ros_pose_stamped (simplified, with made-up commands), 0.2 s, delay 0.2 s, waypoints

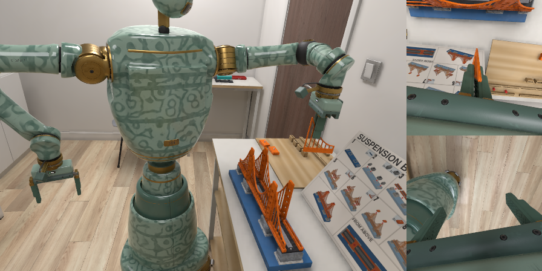R 152 -398 790, 0 0 -100, 0 -100 0, 110. L 467 367 1056, 0 0 -100, -90 44 0, 4. Base. Camera 965 -250 1376, -81 38 -44, 40 92 5
right_pose: {position: {x: 0.1521, y: -0.3984, z: 0.7902}, orientation: {x: 1.000, y: 0.001, z: 0.000, w: 0.001}}
right_gripper: {position: 0.1100}
left_pose: {position: {x: 0.4665, y: 0.3669, z: 1.0562}, orientation: {x: 0.531, y: -0.847, z: 0.000, w: 0.000}}
left_gripper: {position: 0.0038}
base: {forward: 0.0000, left: 0.0000, turn_left: 0.000}

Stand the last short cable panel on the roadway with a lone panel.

right_pose: {position: {x: 0.1517, y: -0.3987, z: 0.7906}, orientation: {x: 1.000, y: 0.001, z: 0.000, w: 0.001}}
left_pose: {position: {x: 0.5169, y: 0.3014, z: 1.0841}, orientation: {x: 0.283, y: -0.959, z: 0.001, w: 0.001}}
left_gripper: {position: 0.0057}
base: {forward: -0.0002, left: 0.0001, turn_left: 0.000}
